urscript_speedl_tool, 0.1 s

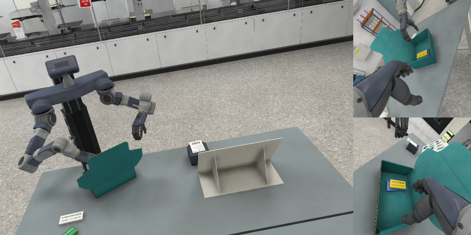R -603 1003 1281, 4 100 4, 100 -4 3, 82, tips 15 -2 124, 21 95 126, 4 95 125, -13 96 122, -28 96 106. L -357 967 1517, 7 99 -15, 51 9 86, 71, tips 15 -3 124, 21 -90 125, 4 -90 125, -13 -90 122, -27 -92 108. Base. Camera 1932, -7 50 86, 99 14 0

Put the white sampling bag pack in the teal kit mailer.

speedl(in_tool([-0.107, -0.142, -0.030, -0.10, 0.06, 0.95]), a=5) # right
rq_move(36) # right
set_thumb([0.000, 0.000, 0.000]) # right
set_index([0.000, 0.000, 0.000]) # right
set_middle([0.000, 0.000, 0.000]) # right
set_ring([0.000, 0.000, 0.000]) # right
set_little([0.000, 0.000, 0.000]) # right
speedl(in_tool([0.000, 0.000, 0.000, 0.00, 0.00, 0.00]), a=5) # left
rq_move(66) # left
set_thumb([0.000, 0.000, 0.000]) # left
set_index([0.000, 0.000, 0.000]) # left
set_middle([0.000, 0.000, 0.000]) # left
set_ring([0.000, 0.000, 0.000]) # left
set_little([0.000, 0.000, 0.000]) # left
set_base([0.000, 0.000, 0.00])
